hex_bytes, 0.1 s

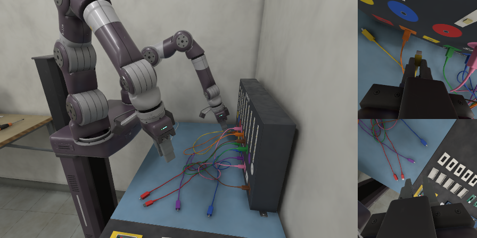R -43 300 458, 21 97 13, 55 0 -84, 26. L 235 471 938, 37 93 0, 1 0 -100, 15. Base. Camera 562, -1 40 92, 100 3 0

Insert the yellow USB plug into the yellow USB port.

800800800800800800BA27F98478697D37F3885FFF800800800
